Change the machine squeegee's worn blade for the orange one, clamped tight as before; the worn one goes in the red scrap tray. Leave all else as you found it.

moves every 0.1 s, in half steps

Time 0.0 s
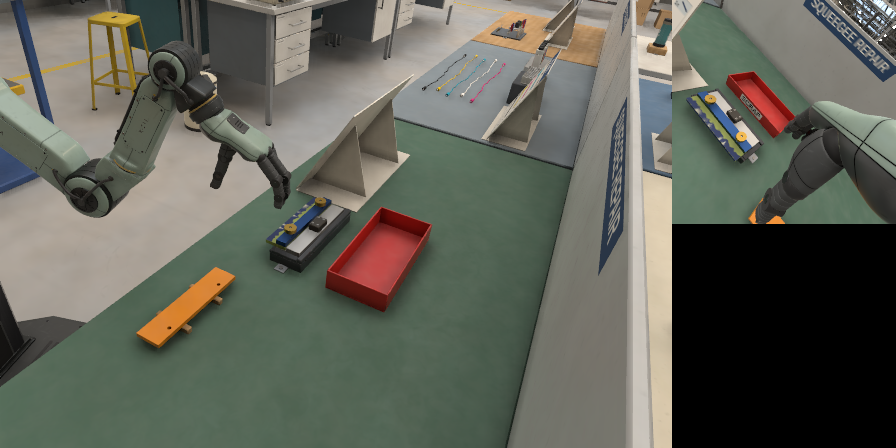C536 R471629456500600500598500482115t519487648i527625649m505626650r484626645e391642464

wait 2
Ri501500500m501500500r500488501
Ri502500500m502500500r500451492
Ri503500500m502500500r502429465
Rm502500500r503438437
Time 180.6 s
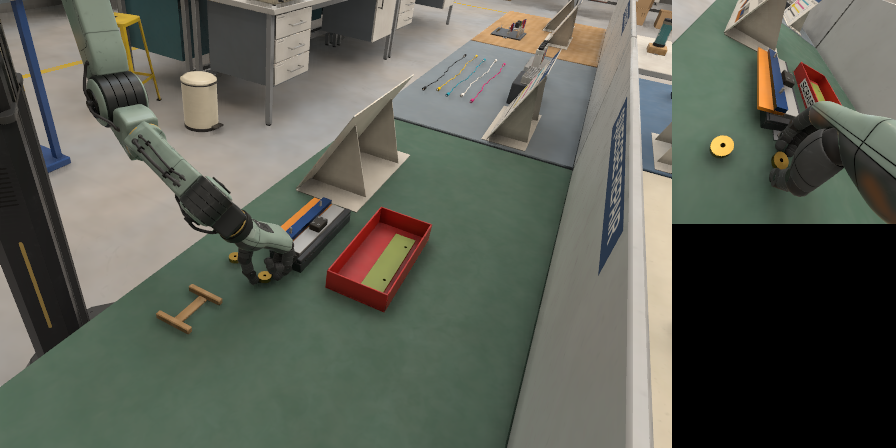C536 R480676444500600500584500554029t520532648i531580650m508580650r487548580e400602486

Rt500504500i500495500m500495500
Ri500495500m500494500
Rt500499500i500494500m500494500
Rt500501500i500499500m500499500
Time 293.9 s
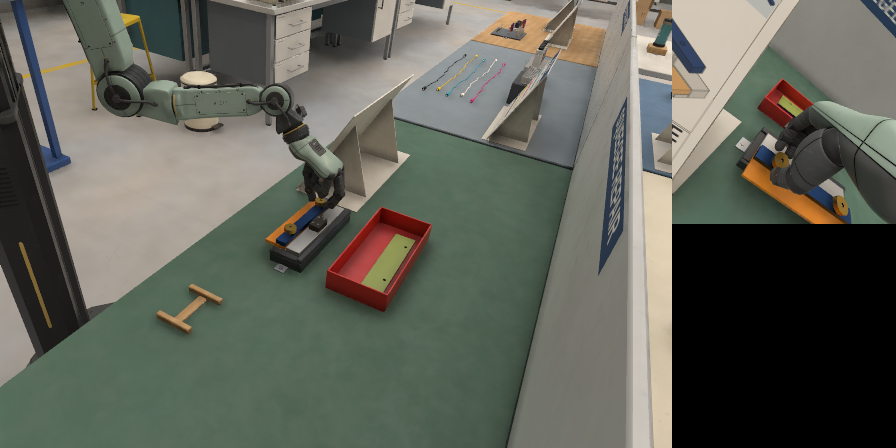C536 R509662503500600500590500456026t519533649i531578650m507577650r486552567e393608515

R498500499500446500500m500504500r500499502
R498502499502448501500t501500500r500498506
R500502500502448501500
R500500500500446500500t501501500m501500500r500499506
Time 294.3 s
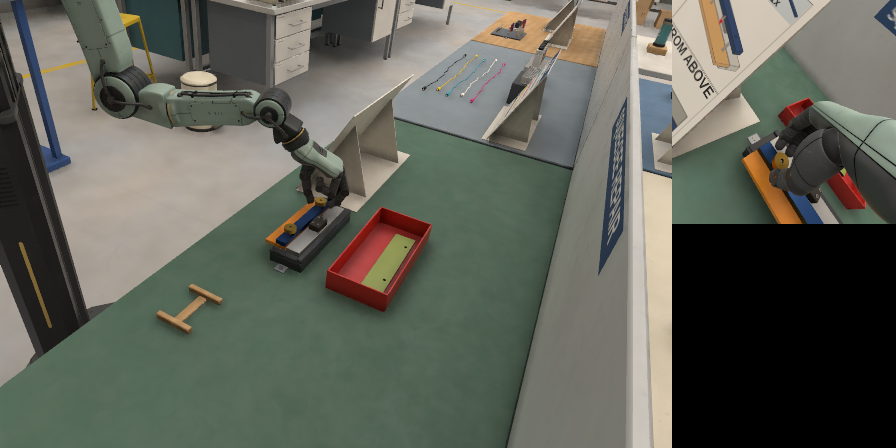C536 R509662503500600499600500501031t519531649i531581650m507581650r486550573e393608512

R498500499500446500500r500499506
R499500497502444501500r500499506
R500502500502442501500t500501500
R500500500502440501500
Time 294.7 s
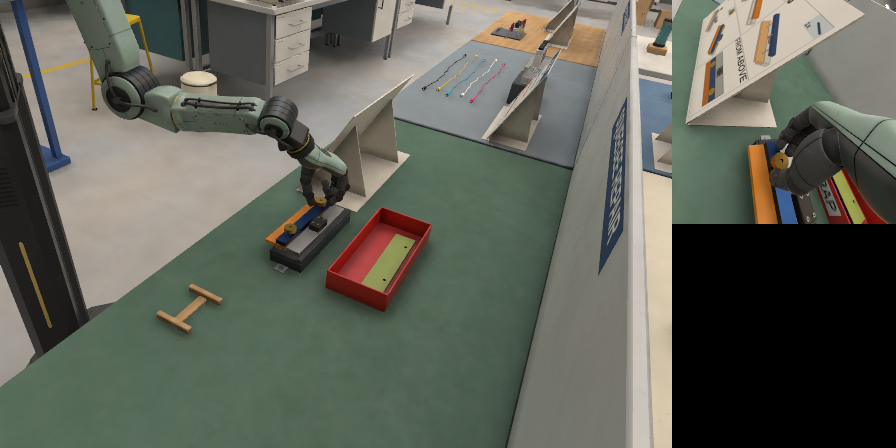C536 R509662503500600499592500539030t519531649i531581650m508581650r486549579e399607509

R500500500502434501500
R501500498502430501500
R499500497499426502500
R500500500499422502500
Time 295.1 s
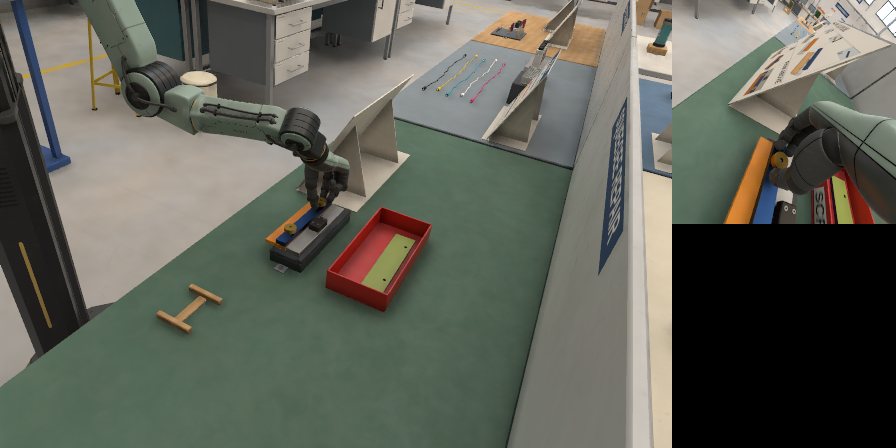C536 R508662502501600499559500581030t519532649i531581650m508581650r486549579e413601502

R500500500501420503500
R500500500501422503500
R500498500501426503500
R497498501499430502500
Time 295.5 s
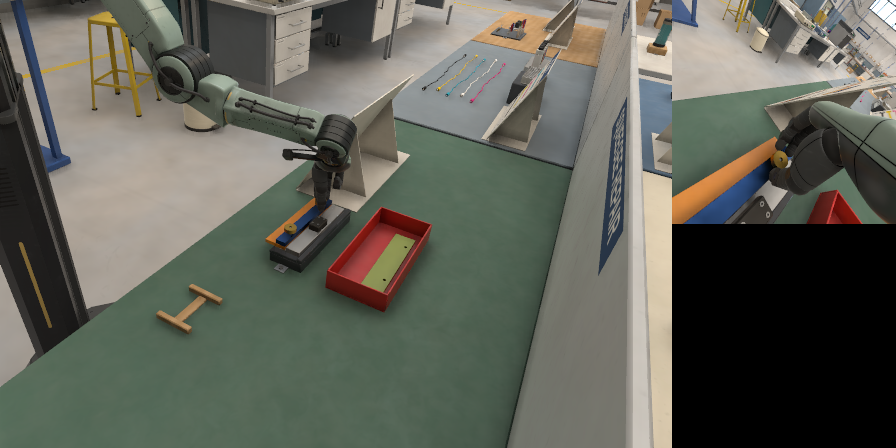C536 R509662502501600500497500600030t519532649i531581650m508581650r486549579e432590497

R497498501499436502500
R500500500498446504500
R500498500498458504500
R497498501499474502500
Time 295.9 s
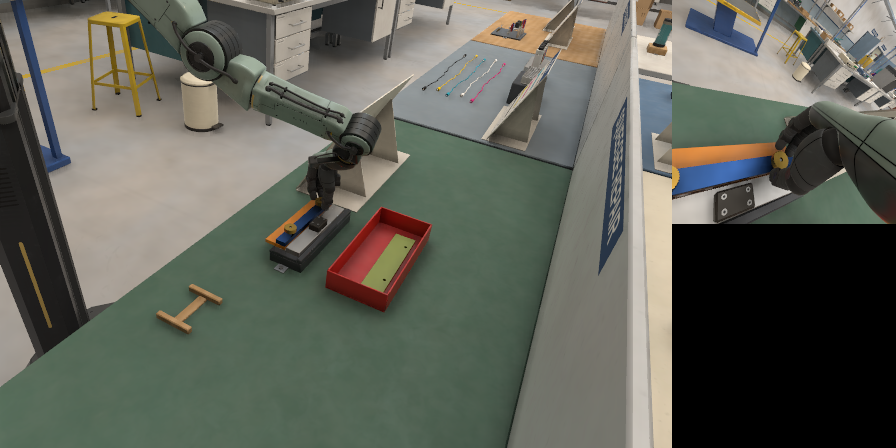C536 R509662503500600500462500593030t519532649i531581650m508581650r486549579e447576496

hold
hold
R500498500
hold
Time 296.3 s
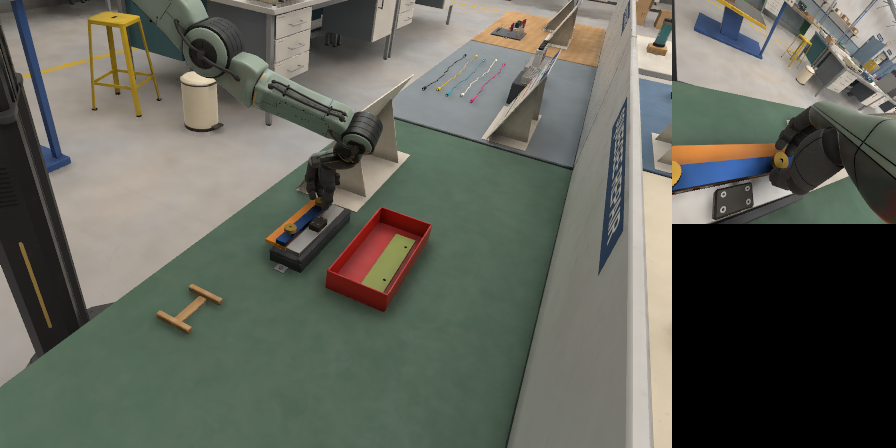C536 R508662503500600500458500591030t519532649i531581650m508581650r486549579e448575496

Rt500502500i500499500m500499500
Rt500505500i500496500m500496500
R500500500t500506500i500495500m500495500
R500500500500502500500t500506500i500495500m500495500
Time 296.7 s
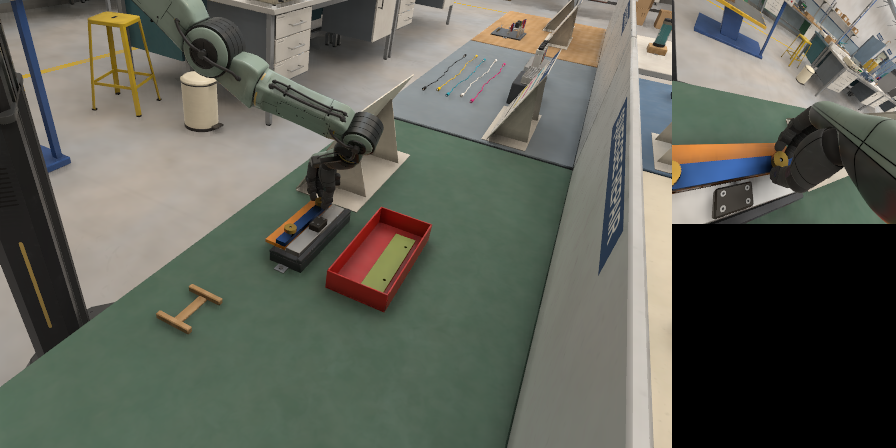C536 R509662502500600500459500591023t519535649i531577650m508577650r486549579e448574496

Rt500500499i500495500m500495500
R499500502500504500500i500497500m500495500
R499500502500508500500t501506498i499499499m500499499
R500500500500518500500t501512498i499498499m500499499r500500498
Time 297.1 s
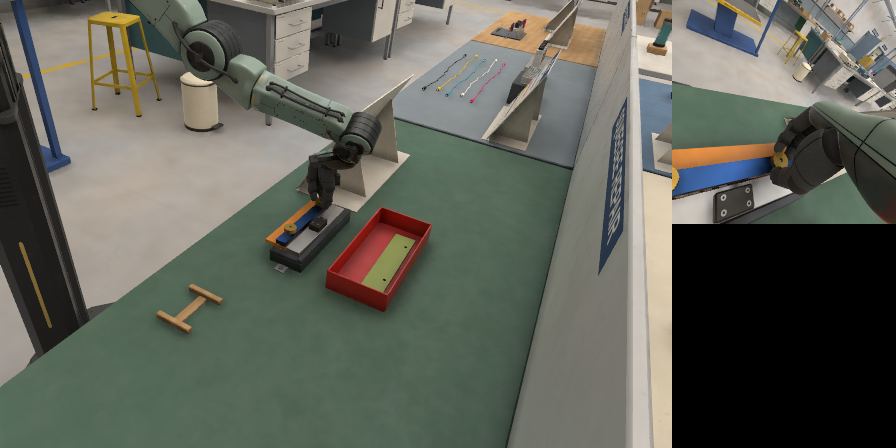C536 R509662503500600500464500593021t519534649i531575650m508574650r486549579e447576496

R501500498500530500500t501516497i499497499m499497498r500500496
R500500500500542500500t501514497i499496499
R499500502500554500500i499495498r500500497
R498500504501564498500t502511497i499494498m500495498r500500497
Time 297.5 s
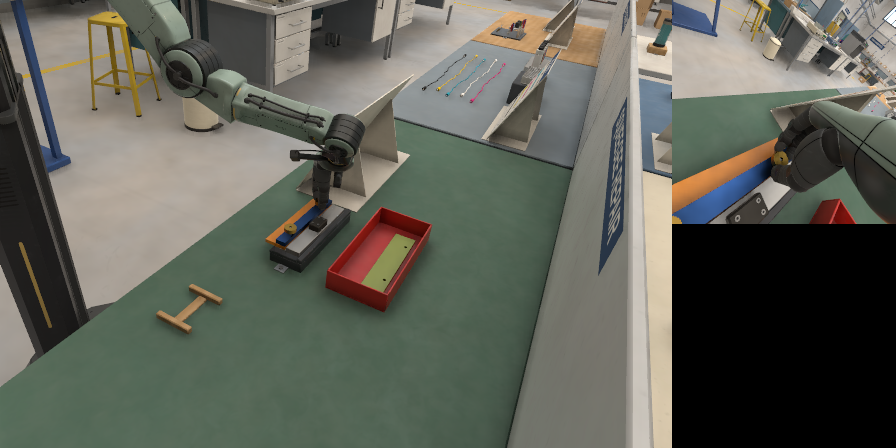C536 R509662502499600500499500600019t519537649i531575650m508575650r486549575e436586496

R499500502499570497500r500500497
R499500502498574499500
R499500502500578500500t502512497i499495499m500496498r500501497
R499500502501580498500
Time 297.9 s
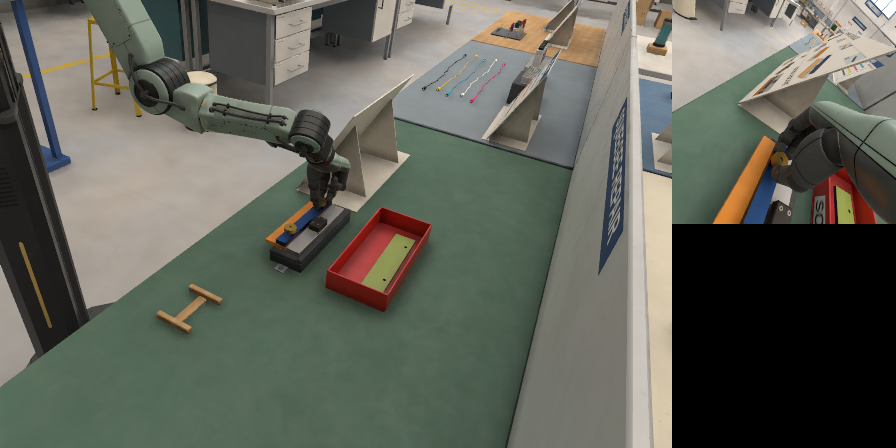C536 R508662502499600500548501588019t519536649i531575650m508574650r486549572e418599500

R499500502501578498500r500501497
R501500503499572497500
R501500503499568497500t503512497r500501498
R501500503499564497500
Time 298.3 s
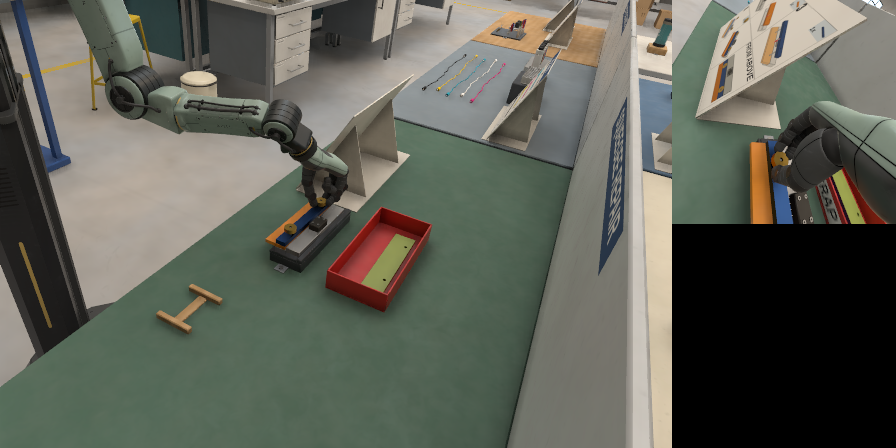C536 R508662502499600501590500543019t518536649i531575650m508575649r486551569e402606507

R501500503498562499500
R501500503498558499500
R501500503498556499500
R501500503498554499500
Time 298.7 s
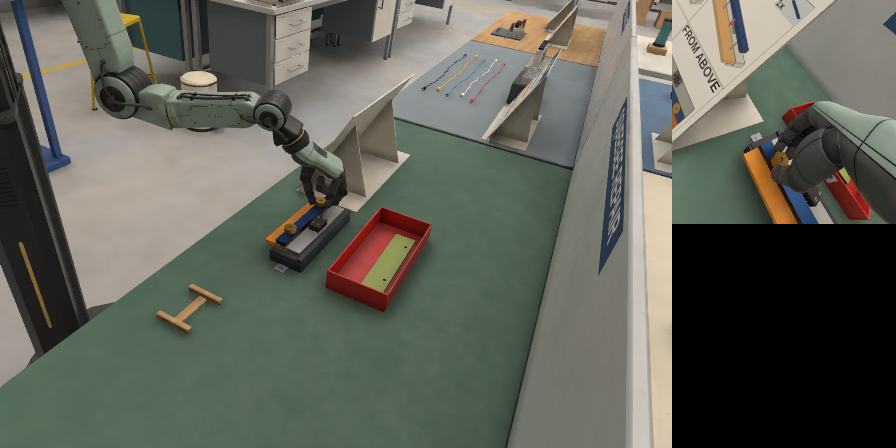C536 R508662502499600500600501499019t518536649i531575650m508575649r486551568e394608512

R502500501498554499500
R502500501498554499500
R504500502498554499500
R504500502500554500500
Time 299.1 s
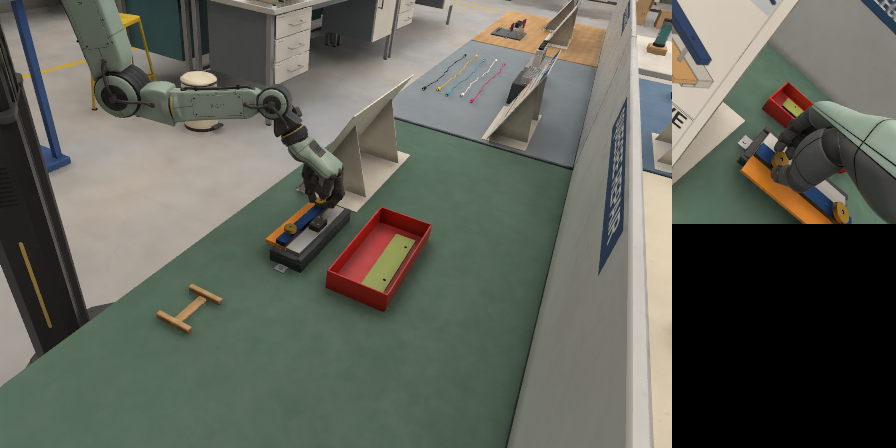C536 R508662502500600501593500463019t518536649i531575650m508575649r486551568e393608514

R504500502500556500500
R504500502497558501500
R504498502497552501500
R504498502497542501500
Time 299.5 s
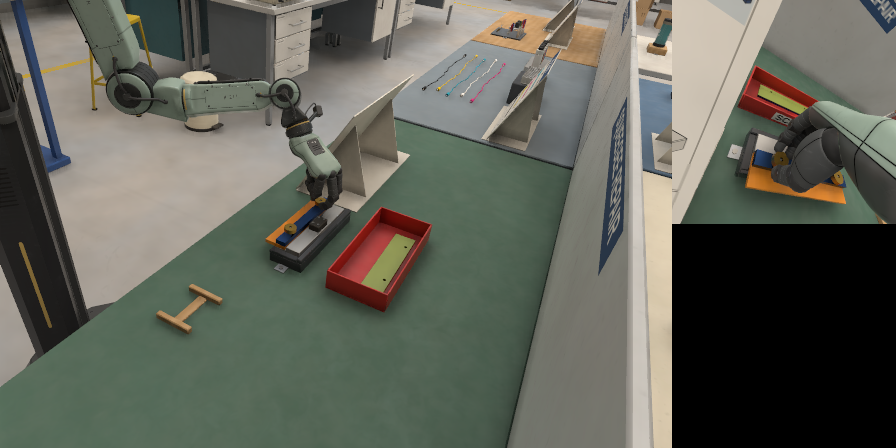C536 R508662503500600501567500426019t518536649i531575650m508575649r486551568e398607517

R502498501497528501500
hold
R503498499500502500500
hold
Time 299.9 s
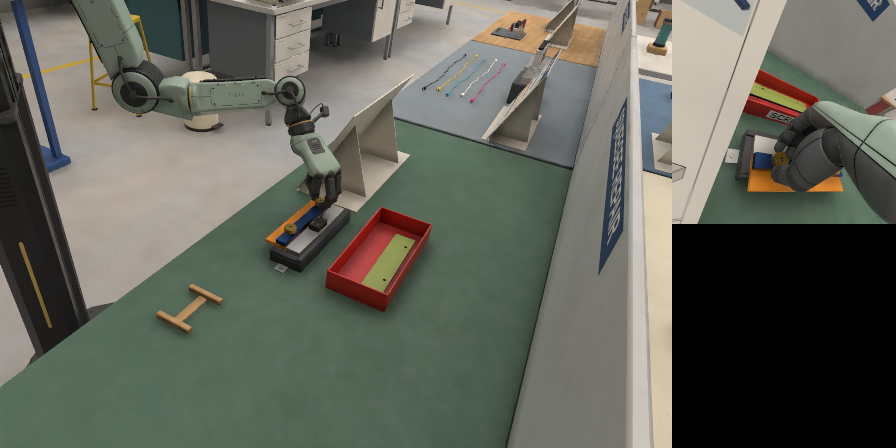C536 R508662502500600500560500420019t518536649i531575650m508575649r486551568e400607518

Rr500501499
Rt502505499i500498499m500498499
R502500501500496500500t500499500i500501500m500501500r500499500
R502500501500486500500r500499501
R502500501500474500500i500501500m500501500
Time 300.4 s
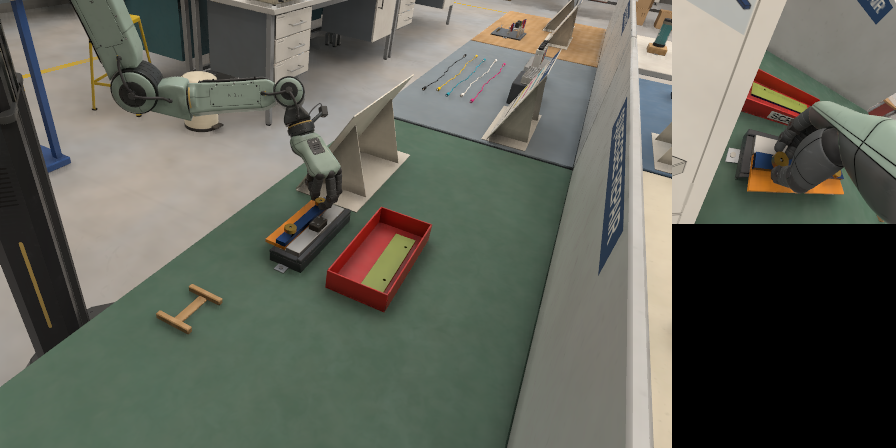C536 R508662503500600500564500423022t518535649i531576650m508576650r486551568e399607517

R502500501500460500500t500499500i500501500m500501500
R500500500500448500500i500502500m500502500
R499500497500444500500t500496500i500504500m500505500
R499500497500444500500i500504500
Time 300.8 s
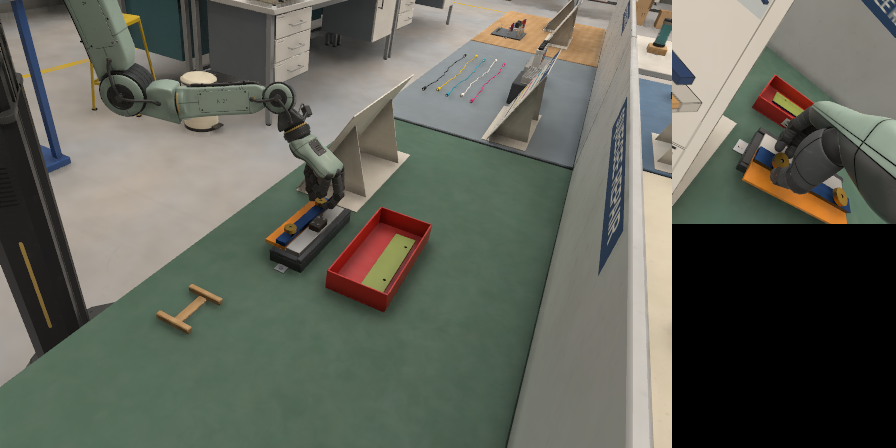C536 R509662503500600500587500451026t518533649i531578650m508578650r486551568e394608515

R500500500500446500500t500497499m500502500
R500500500501446498500t501499500r500499504
R498500499501446498500t501501500r500499506
R498500499502448501500r500498508
